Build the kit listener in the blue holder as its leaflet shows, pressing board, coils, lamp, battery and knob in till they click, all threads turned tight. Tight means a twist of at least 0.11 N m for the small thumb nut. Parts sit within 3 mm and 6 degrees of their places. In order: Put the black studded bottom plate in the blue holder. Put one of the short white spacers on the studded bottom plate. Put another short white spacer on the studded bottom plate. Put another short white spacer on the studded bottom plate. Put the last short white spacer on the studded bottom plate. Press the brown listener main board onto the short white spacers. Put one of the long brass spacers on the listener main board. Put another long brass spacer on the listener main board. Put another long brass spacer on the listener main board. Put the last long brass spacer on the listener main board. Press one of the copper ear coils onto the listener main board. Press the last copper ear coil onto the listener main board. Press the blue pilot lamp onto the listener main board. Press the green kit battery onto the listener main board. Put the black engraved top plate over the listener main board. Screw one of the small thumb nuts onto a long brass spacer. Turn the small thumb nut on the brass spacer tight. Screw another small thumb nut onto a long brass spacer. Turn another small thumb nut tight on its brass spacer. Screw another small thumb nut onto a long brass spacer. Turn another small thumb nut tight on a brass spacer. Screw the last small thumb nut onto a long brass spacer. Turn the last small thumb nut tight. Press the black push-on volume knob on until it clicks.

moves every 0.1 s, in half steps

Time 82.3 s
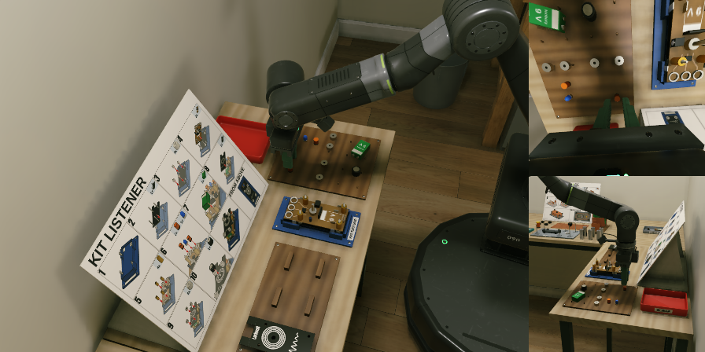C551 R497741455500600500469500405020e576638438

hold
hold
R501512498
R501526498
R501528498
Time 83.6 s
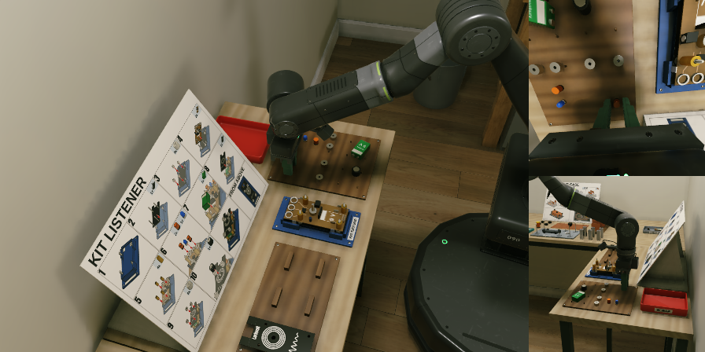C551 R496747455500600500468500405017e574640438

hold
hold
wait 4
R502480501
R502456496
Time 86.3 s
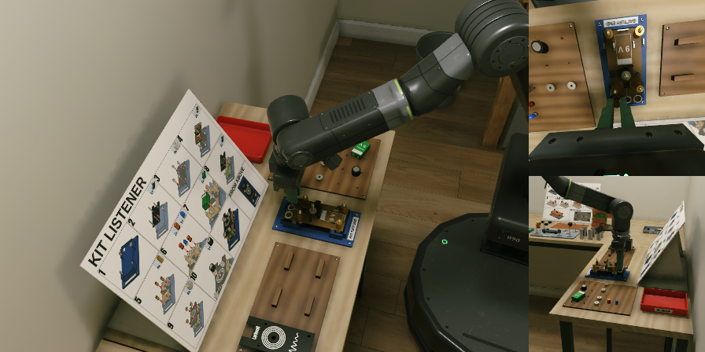C551 R498739429500600500469500405011e579636426

hold
R502502501
hold
hold
R502508501
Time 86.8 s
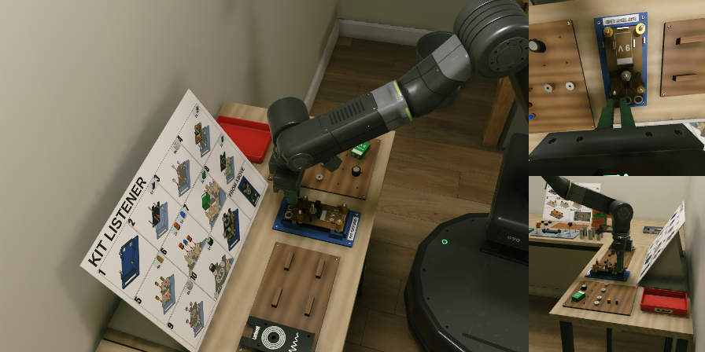C551 R498740429500600500469500405011e579636426

R502514501
R502516501
hold
hold
R503504499
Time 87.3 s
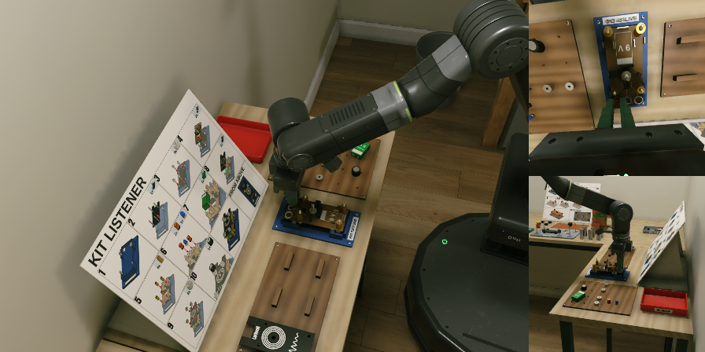C551 R498741429500600500468500405011e579636426

R503496499
R502494501
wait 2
R502494501500498500510
R502494501500498500505
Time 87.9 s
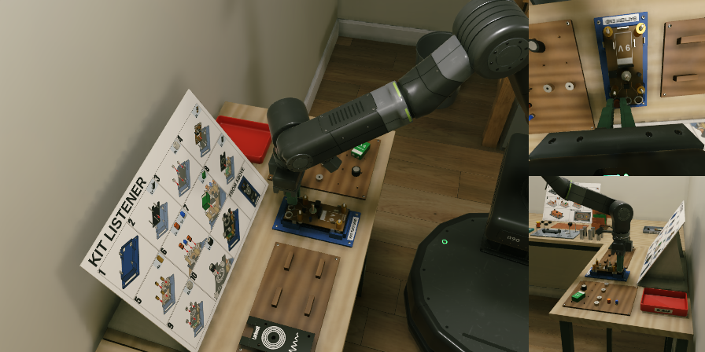C551 R498741429500600500469500405011e579636426

hold
hold
hold
hold
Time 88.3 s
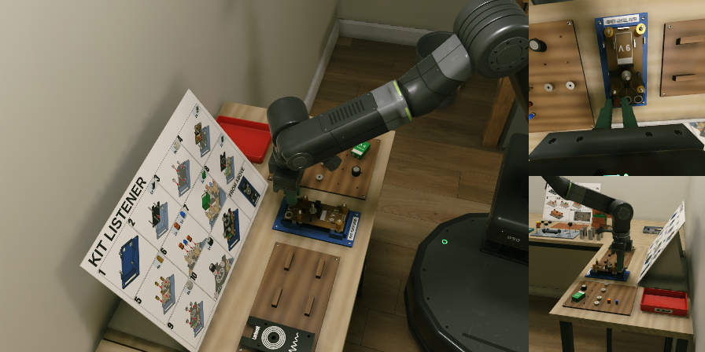C551 R498740429500600500469500405016e579636426

hold
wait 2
R503480499
R504460502
R505448513
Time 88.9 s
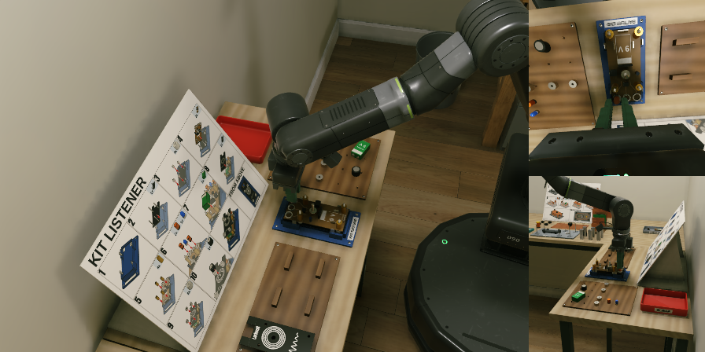C551 R498737429500600500469500405016e581635426

R512448529500500500503
R521470559
R528494585
R532508600
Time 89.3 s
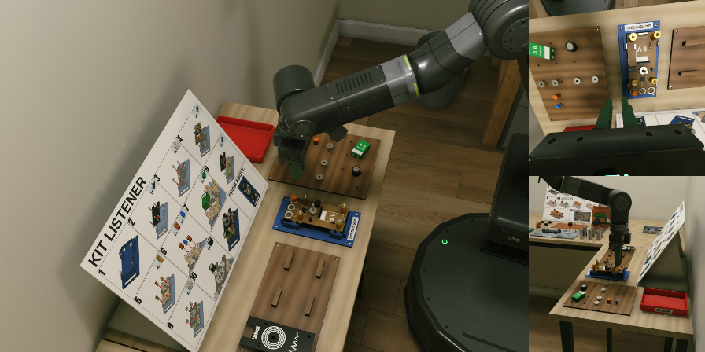C551 R502730441500600500469500405019e585631432

R533510604
R535510605
R533512602
R532520595
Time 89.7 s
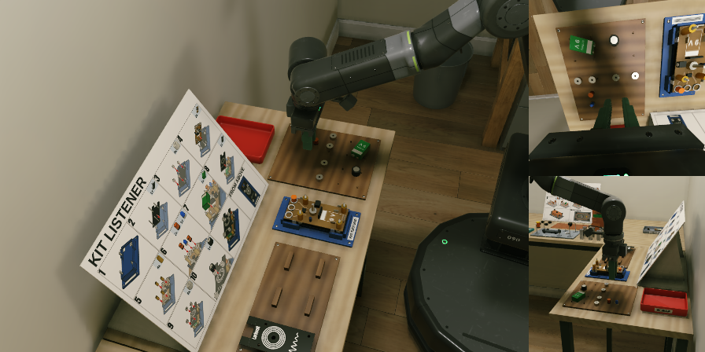C551 R509732463500600499469500405019e587629442

R527528582
R518536551
R509536521
R502522505
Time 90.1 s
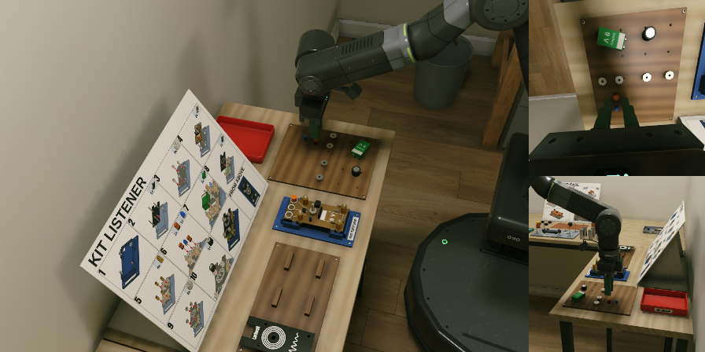C551 R513740476500600500469500405019e585631448

R502506501
hold
hold
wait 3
R501498498
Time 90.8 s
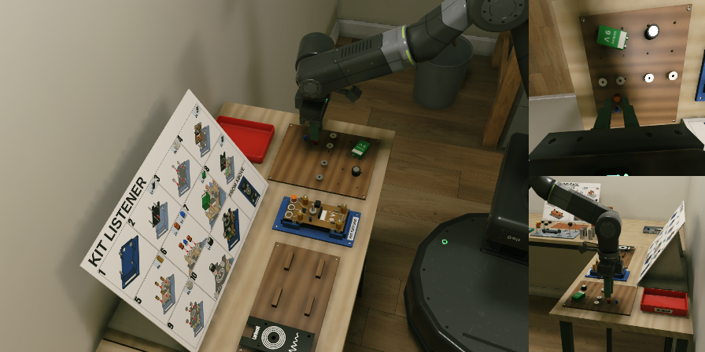C551 R513741476500600500469500405019e585631448

hold
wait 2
R503512499
R503526499
R501530498
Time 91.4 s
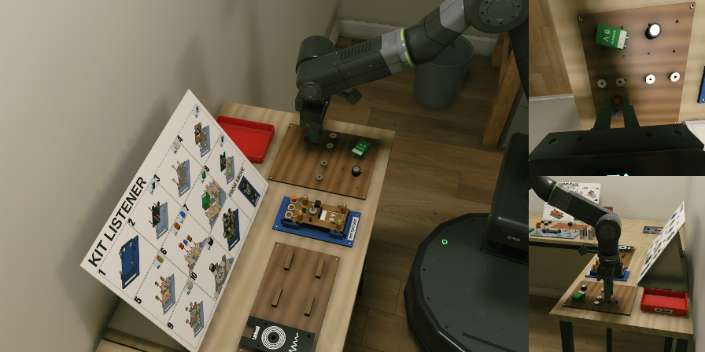C551 R513743476500600500469500405019e584632448

R501524498
hold
R502502501
hold
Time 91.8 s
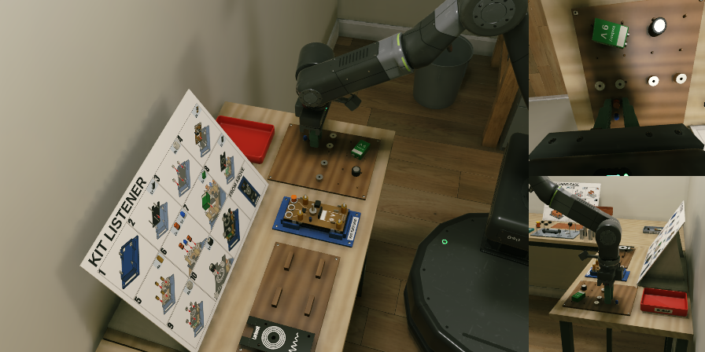C551 R513747476500600500469500405019e582633448

R503498499500500500481
R501498498
hold
hold
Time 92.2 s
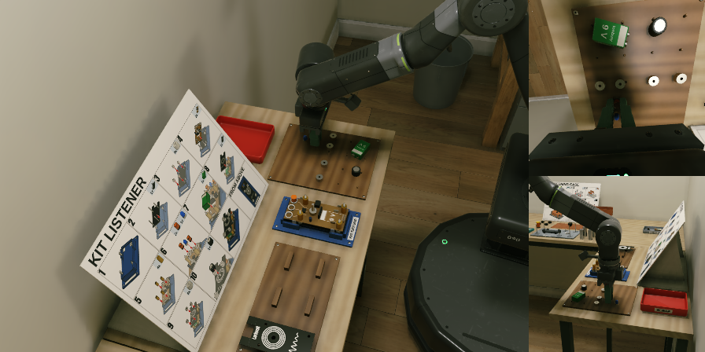C551 R512747476500600500469500405011e582633448

hold
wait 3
R503480499
R501460498
R498438488
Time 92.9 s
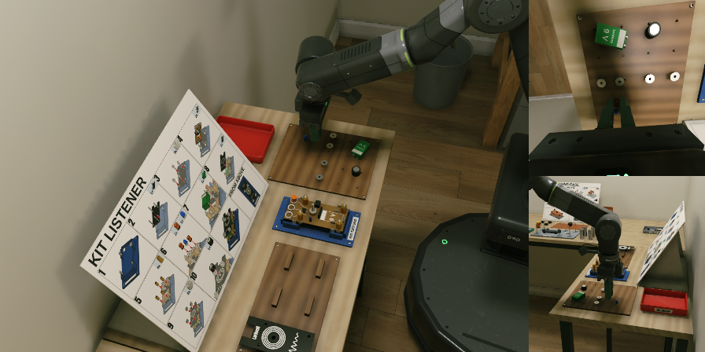C551 R512743475500600500469500405011e584632448

R494428472
R485444442
R475472414
R468490398
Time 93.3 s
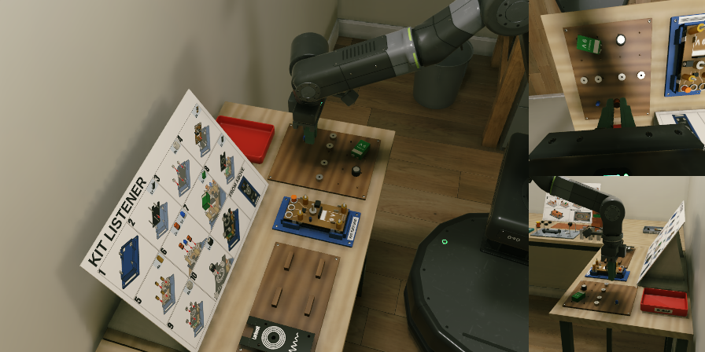C551 R508731461500600500469500405011e588629442

R468496394
R470500395
R469500396
R469500396
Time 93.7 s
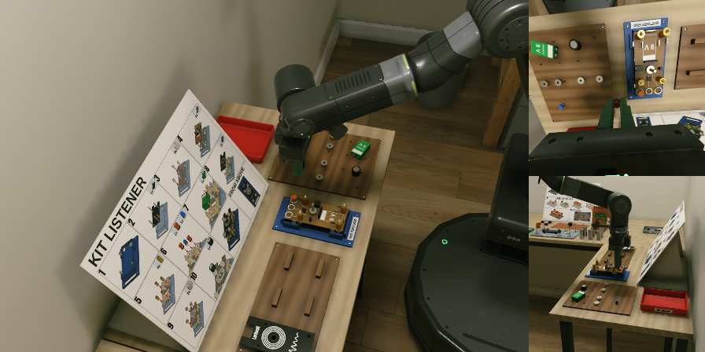C551 R501731438500600500469501405011e584631432

R471498397
R475502409
R480506427
R490520457
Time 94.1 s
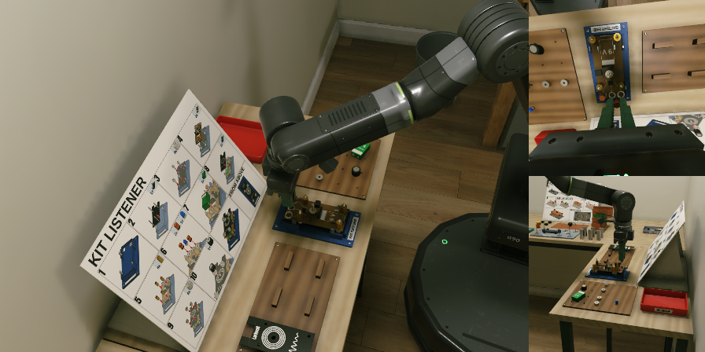C551 R495733420501600500469500405011e580636423

R496528483
R501520498
R502504501499500502500
hold
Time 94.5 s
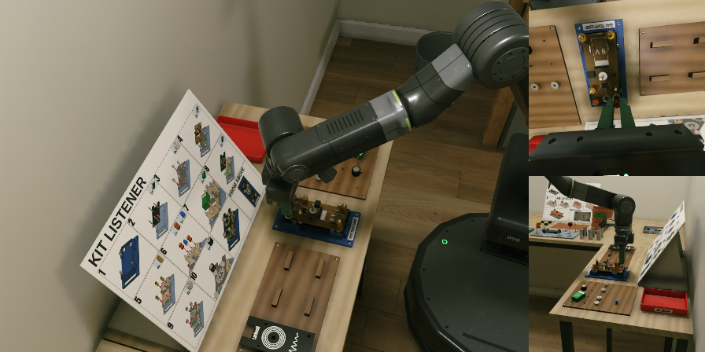C551 R495736419500600500469500405011e579637421

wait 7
R504498502
hold
hold
hold
R502508501
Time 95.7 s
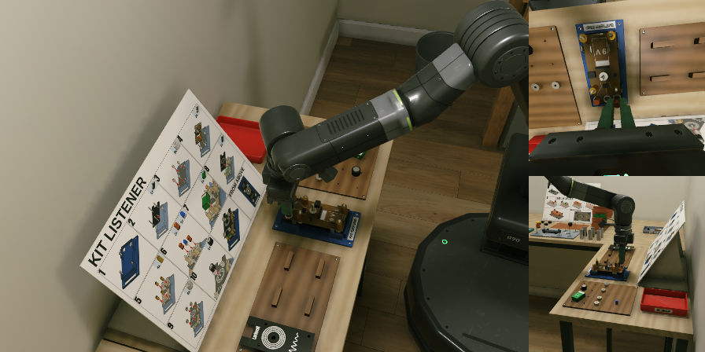C551 R495736419500600500469500405011e579637421

R502518501
R502520501
R502514501
R502506501
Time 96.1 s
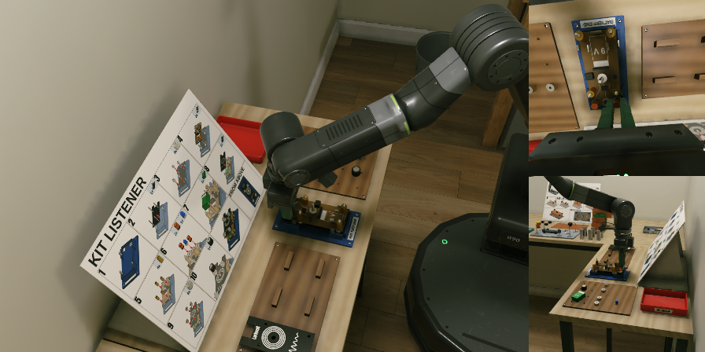C551 R495740419500600500469500405011e577638421

hold
hold
R502508501
R502514501
hold
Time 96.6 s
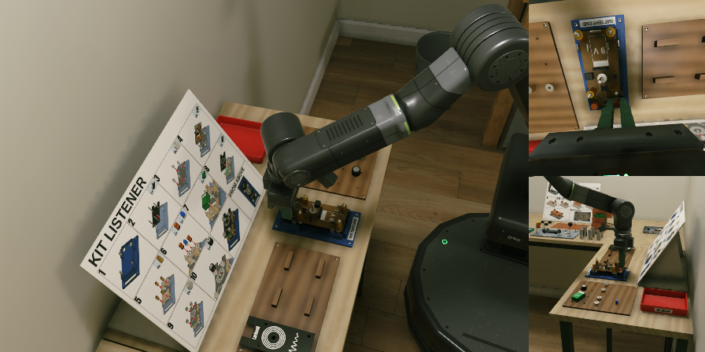C551 R495740419499600500469500405011e577638421

R502514501
hold
hold
R502504501
R502496501
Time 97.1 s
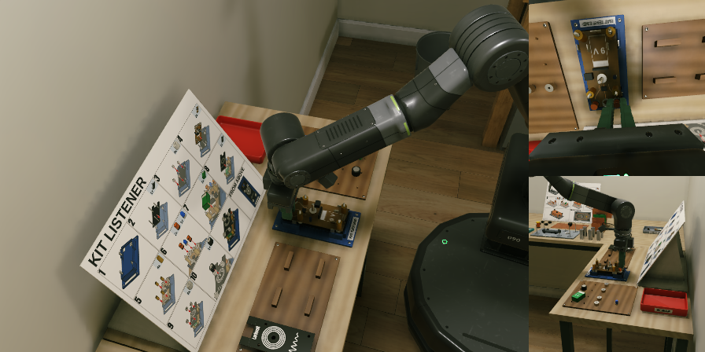C551 R495741419500600500469500405011e577639421

R502494501
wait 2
R502494501500500500510
R502494501500500500505
hold
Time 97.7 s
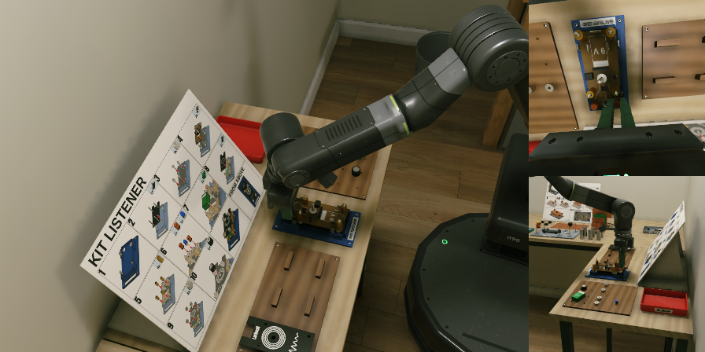C551 R495741419500600500469500405014e577638421

hold
hold
hold
hold
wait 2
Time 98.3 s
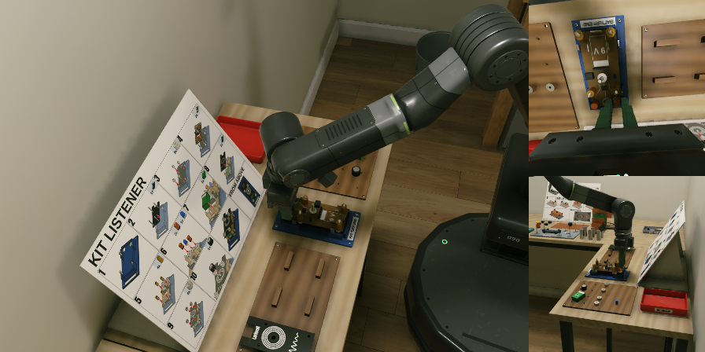C551 R495740419500600500469500405016e577638421

R504480502
R504460502500502500500
R504446510500508500500
R506446526500514500503
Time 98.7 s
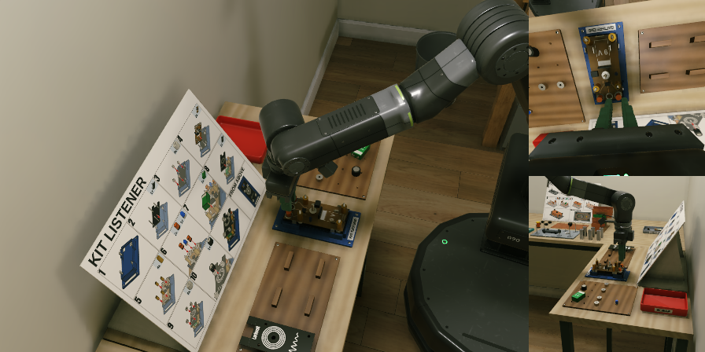C551 R495732421500600500465500406016e580636422

R511466552500528500500
R516490571500542500500
R518506583500550500500
R518508587500552500500
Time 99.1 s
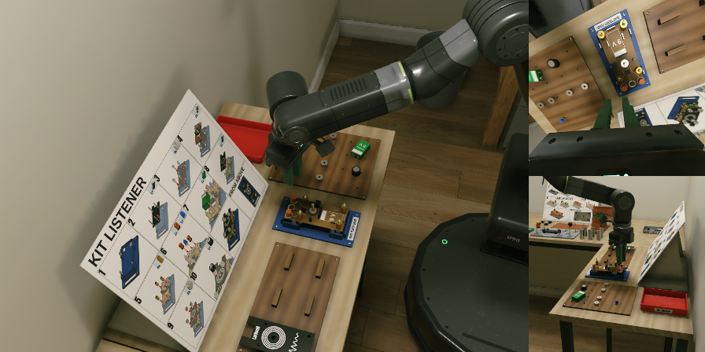C551 R498730436500600500438500422019e582633429

R519506590500552500500
R518506587502552501500
R518506587502552501500
R518506587500552500500
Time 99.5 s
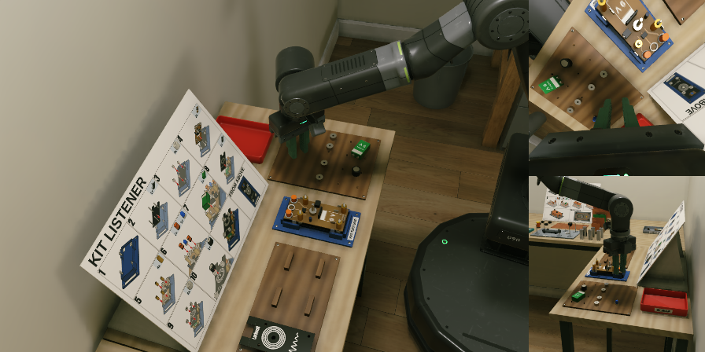C551 R502731456500600500412500452019e583632437

R520508588500552500500
R519510586500552500500
R517516580500548500500
R514524571502540501500
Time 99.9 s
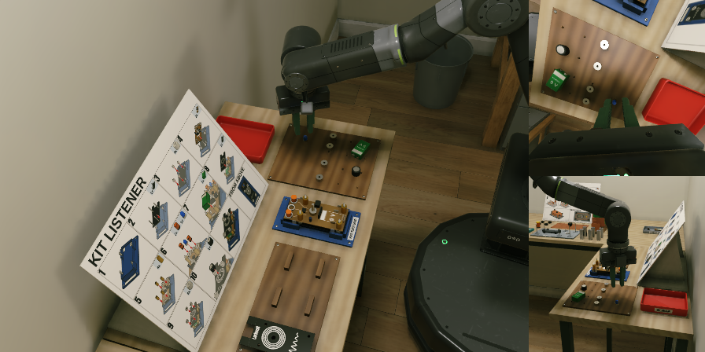C551 R505734472500600499401500484019e583632446

R510532543502526501500
R506534518500512500500
R503522503
hold
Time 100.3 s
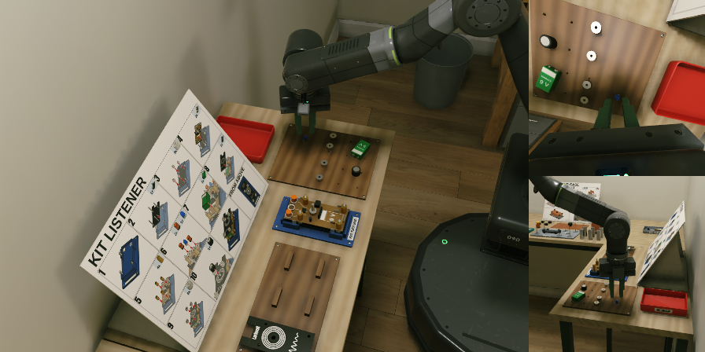C551 R506741479500600499400500497019e581635449

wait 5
R501500498
hold
hold
R501498498
hold
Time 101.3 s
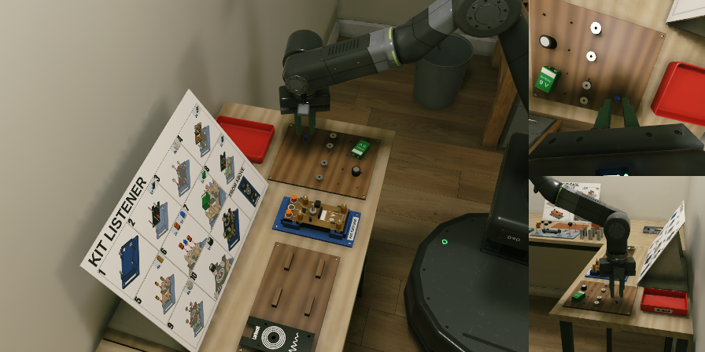C551 R506741478500600499400500496019e581635449

R501500498
R502512501
R502526501
R501528498
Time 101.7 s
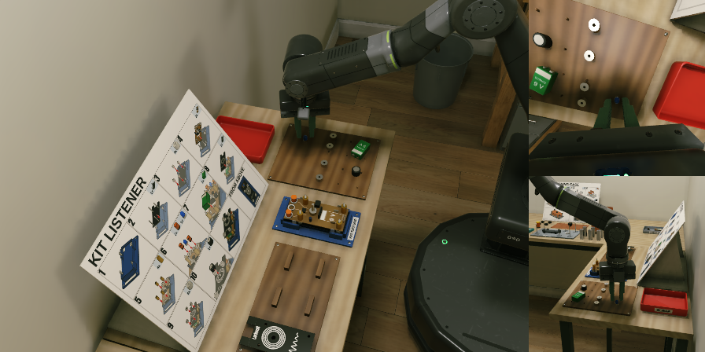C551 R506744478500600499400500496019e579636449

R501524498
hold
hold
hold
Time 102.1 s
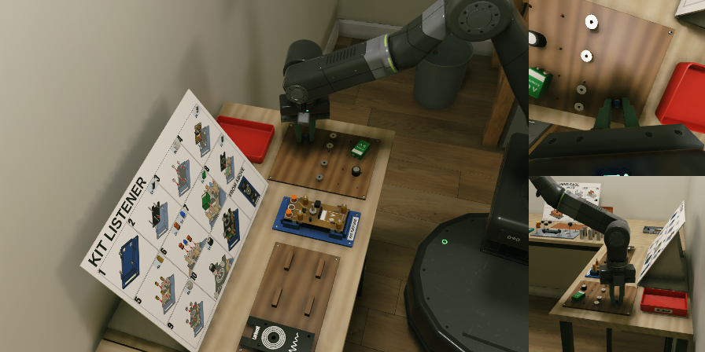C551 R506747478500600499400500496019e578637450

R501500498502500501481
hold
hold
R502498501
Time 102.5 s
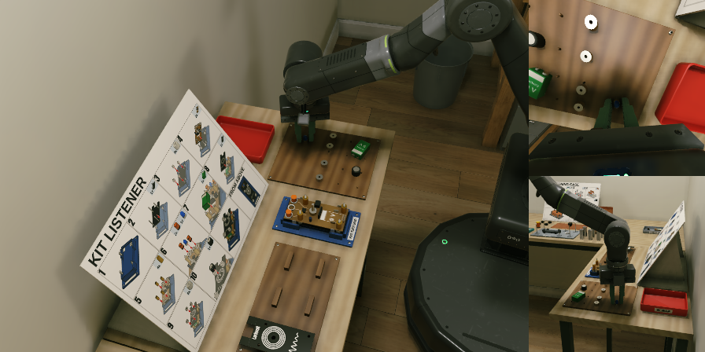C551 R506747478500600500400500496018e578637449

hold
hold
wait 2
R501482498
R502462496
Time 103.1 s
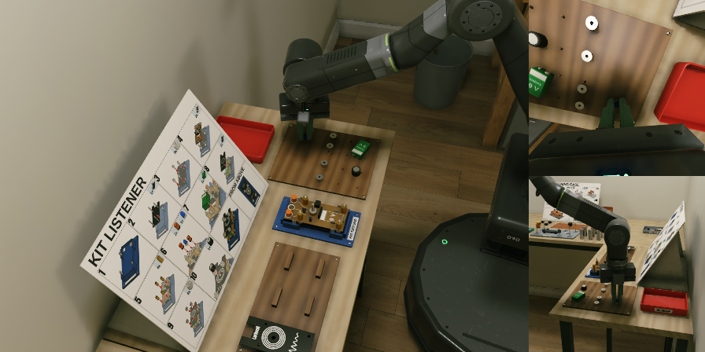C551 R506744478500600500400500496008e579636449

R500440489
R497430475
R494444446
R488468419
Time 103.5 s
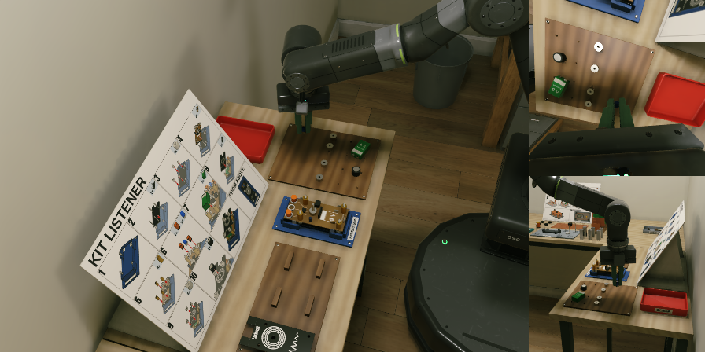C551 R505732470499600500400499496008e584632446

R484488403
R482496397
R484498396
R484498396
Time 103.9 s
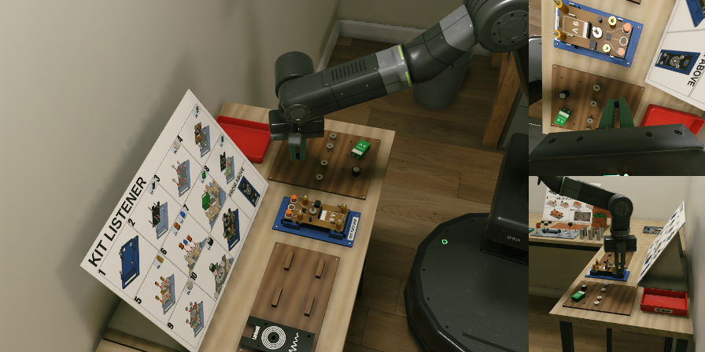C551 R501731447500600501400500496008e583632436

R484500396
R484500398
R486502412
R491508432
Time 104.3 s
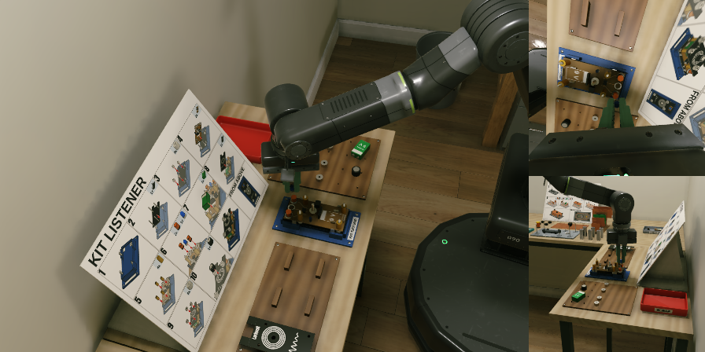C551 R497732427500600501400500496008e582634426

R495520459
R500528485
R501518498
R502504501
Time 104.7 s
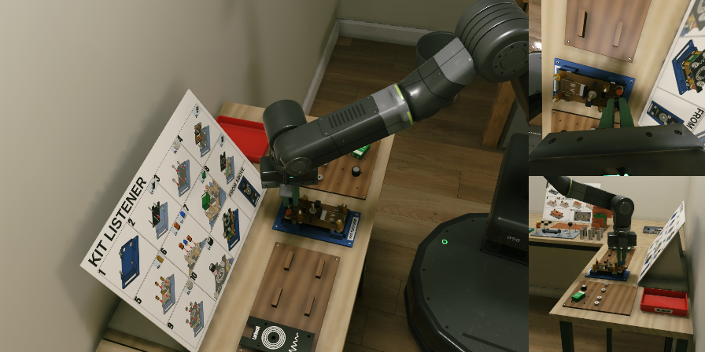C551 R496737423500600500400500496008e580636423

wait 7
R504498502
hold
hold
hold
R502508501
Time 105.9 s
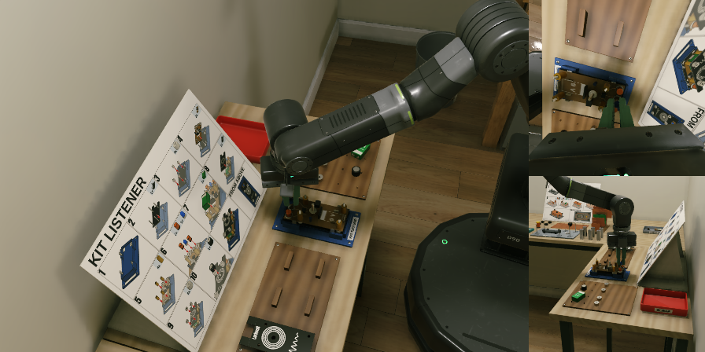C551 R497736424500600500400500496008e580636424

R502518501
R502518501
R500514500
hold
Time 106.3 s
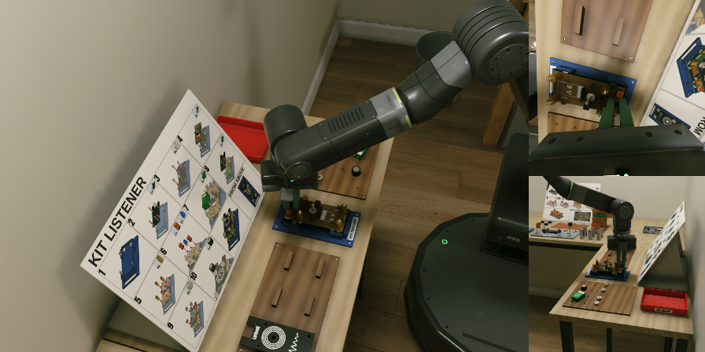C551 R497740424500600500400500496008e578637423

R502502501
hold
hold
R502506501
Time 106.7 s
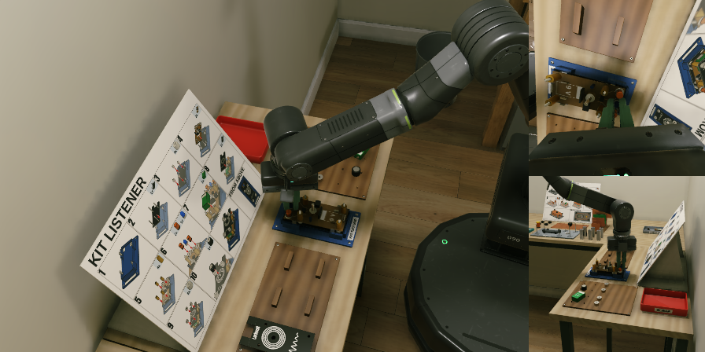C551 R496741424500600500400500496008e578637423

R503514499
R503514499
hold
hold
R502502501
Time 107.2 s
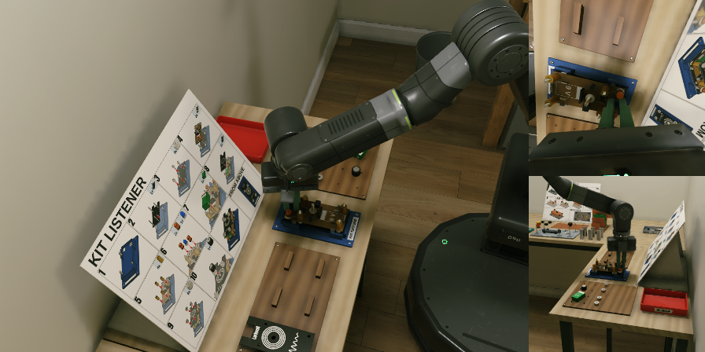C551 R497741424500600500400500496009e578638423

R502496501
R502494501
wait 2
R503494499500500500510
R503494499500500500506
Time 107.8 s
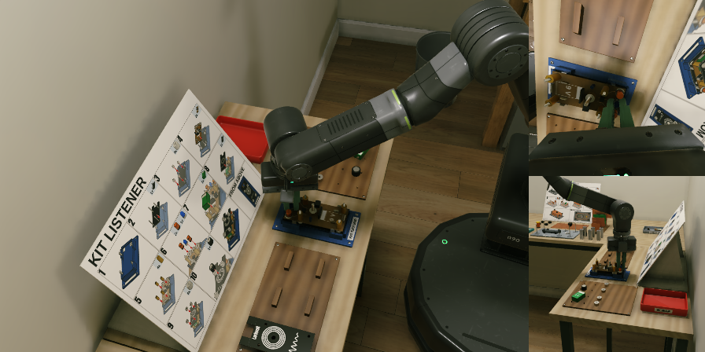C551 R497741424500600500400500497009e578637423

hold
hold
R502496501
hold
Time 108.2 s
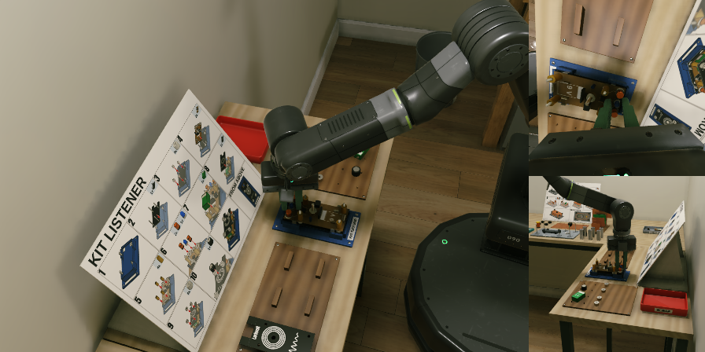C551 R497740423500600500400500496019e578637423

hold
hold
hold
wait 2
R502482501
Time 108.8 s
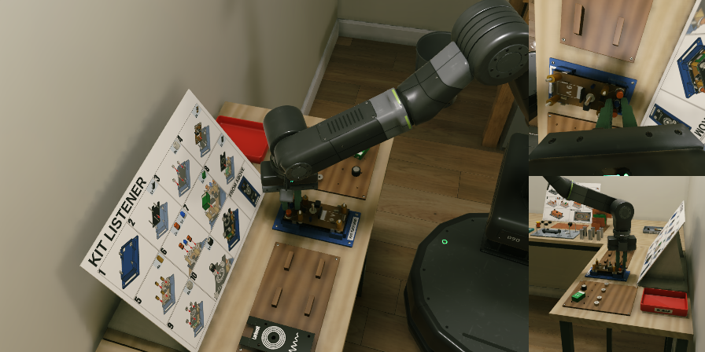C551 R497740423500600500400500496015e578637423

R504462502
R507446505500494500500
R513444512500482500520
R525462523500462500500
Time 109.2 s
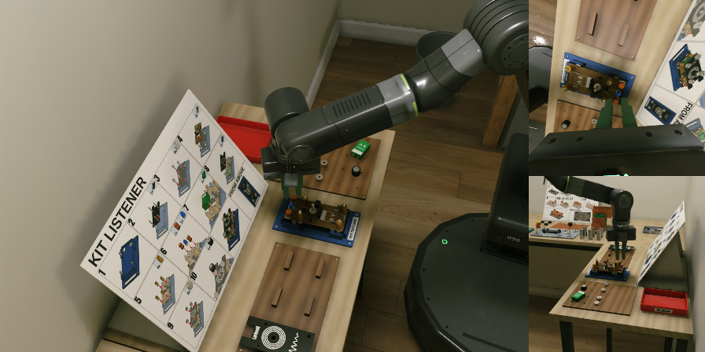C551 R498729425500600500401500486015e582634424

R536486534500444500500
R542500541500434500500
R543504544500430500500
R544504544500428500500
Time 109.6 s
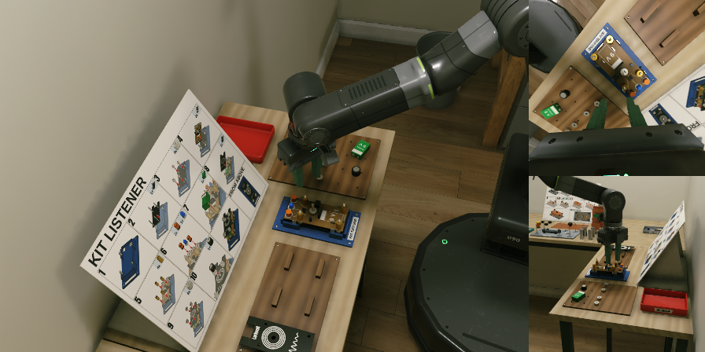C551 R507729434500600500420500440035e589629429

R543504544500428500500
R543504544500428500500
R544504544500428500500
R544504544500428500500
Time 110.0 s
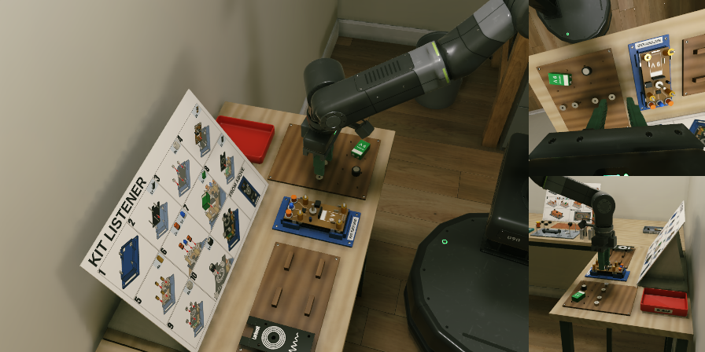C551 R516731444499600499463499407035e594624433

R543504542503428499500
R543504542503428499500
R543504542500428500500
R544504544500428500500
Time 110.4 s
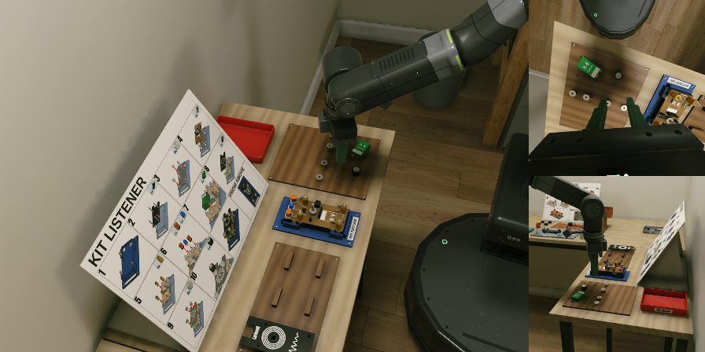C551 R525732453500600499516500401035e600621437

R543504544500428500500
R543506544500428500500
R543506544502428501500
R540512538502434501500
